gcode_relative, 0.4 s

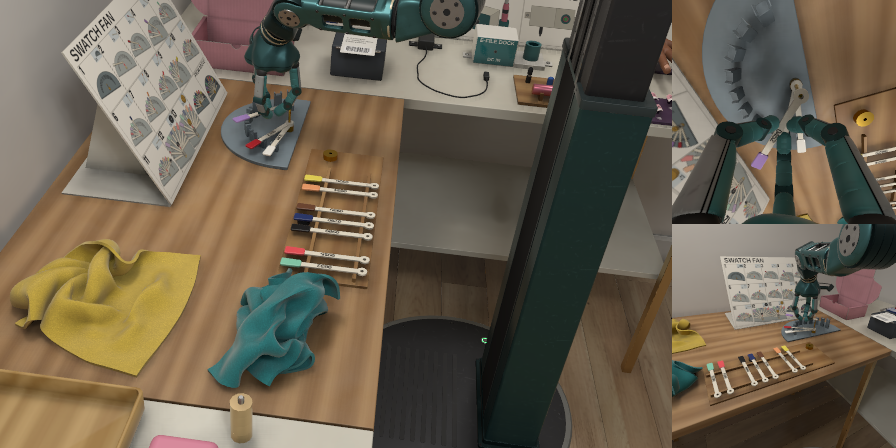R 438 -115 71, 0 0 -100, -68 73 0, 11, tips 0 -15 152, 11 6 152, -12 7 151. Base. Camera 196 1151 766, 6 -80 -60, -99 -13 7

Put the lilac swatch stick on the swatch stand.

G91 G1 X0.0 Y-0.1 Z-3.7 A0.0 B0.0 C0.0 S0.0
M100 (index) 0.1 0.1 1.2
